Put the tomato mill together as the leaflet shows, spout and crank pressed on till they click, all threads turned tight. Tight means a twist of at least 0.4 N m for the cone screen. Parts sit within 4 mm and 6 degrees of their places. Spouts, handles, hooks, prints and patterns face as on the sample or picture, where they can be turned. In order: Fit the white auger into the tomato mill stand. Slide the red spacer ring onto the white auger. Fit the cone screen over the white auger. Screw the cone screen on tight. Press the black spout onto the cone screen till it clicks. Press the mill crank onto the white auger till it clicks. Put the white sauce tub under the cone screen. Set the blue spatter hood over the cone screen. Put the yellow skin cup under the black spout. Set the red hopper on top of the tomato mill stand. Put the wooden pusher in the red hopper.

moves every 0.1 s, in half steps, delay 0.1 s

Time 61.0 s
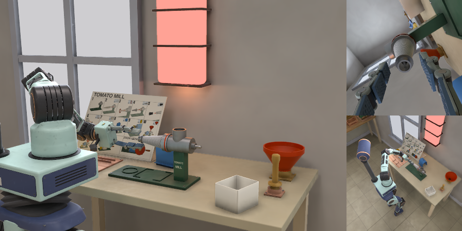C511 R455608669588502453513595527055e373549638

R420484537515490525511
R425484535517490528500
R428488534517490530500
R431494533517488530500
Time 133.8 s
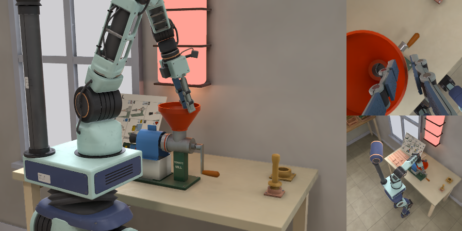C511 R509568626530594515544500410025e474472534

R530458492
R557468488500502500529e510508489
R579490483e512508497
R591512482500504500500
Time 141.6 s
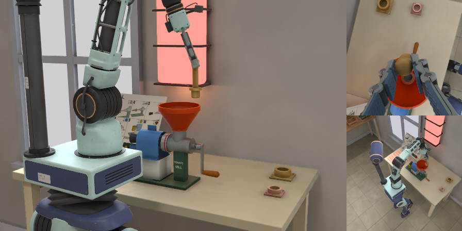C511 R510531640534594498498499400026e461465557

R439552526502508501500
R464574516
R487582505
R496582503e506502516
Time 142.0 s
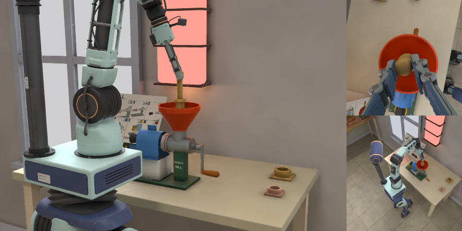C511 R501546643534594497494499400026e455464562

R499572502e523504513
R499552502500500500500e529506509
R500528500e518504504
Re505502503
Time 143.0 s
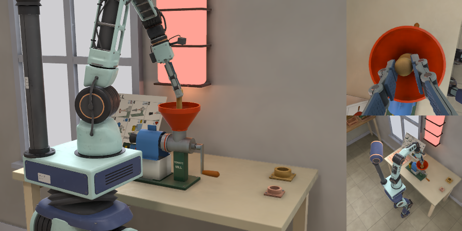C511 R501558643534594497494499400026e461465564

R500528500
R500522500
R500518500
R500518500
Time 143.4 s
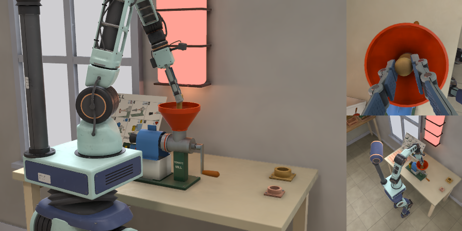C511 R501564643533594496494498400026e465466565

R500518500
R500516500
R500510500
R500504500500500500520
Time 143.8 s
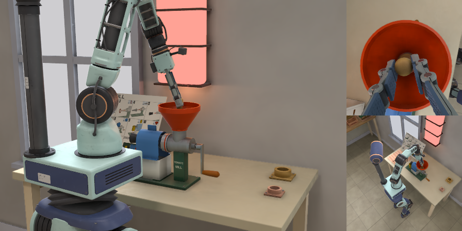C511 R501567643533594496494498400026e467467566

hold
hold
hold
hold
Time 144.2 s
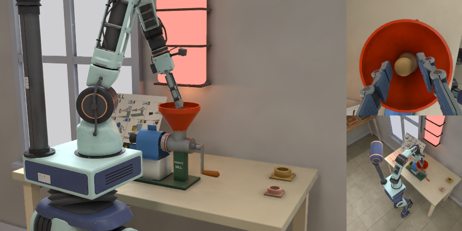C511 R501568643533594496494498400047e467467566

hold
R493480501
R484458501500500500540
R473434505500500500540
R464418509500500500540e437488492
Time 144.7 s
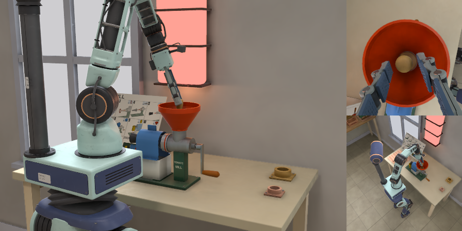C511 R499561644533594497494499400052e459465564

R455412516500500500540e470494492
R453420519500500500540e496500498
R464436518500500500540e494500504
R471454515500500500539e489500508
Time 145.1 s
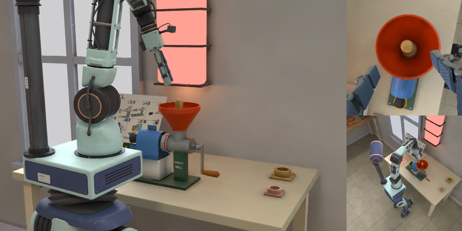C511 R490543647533594497494499400106e454464563

R483478507e493500505
Re498500504
hold
R500500500
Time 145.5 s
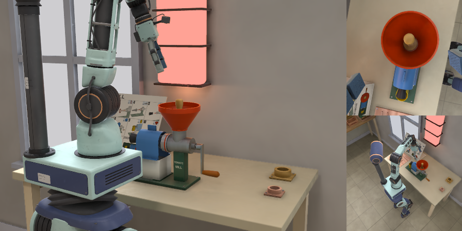C511 R487539649534594497494499400138e453464564

hold
hold
hold
hold
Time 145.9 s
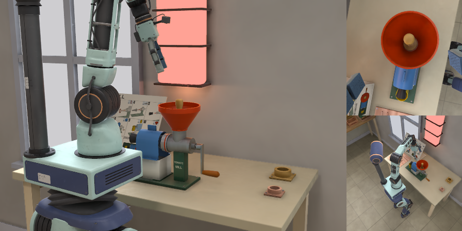C511 R487539649533594497494499400138e453464564

hold
hold
hold
hold
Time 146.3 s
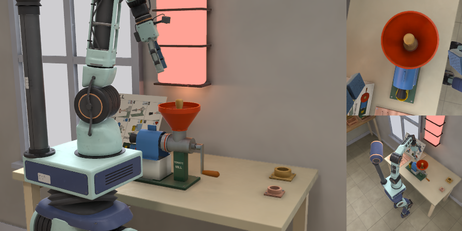C511 R487539649533594497494499400138e453464564

hold
hold
hold
hold
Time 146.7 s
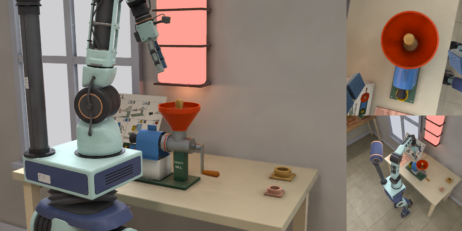C511 R487539649533594497494499400138e453464564

done
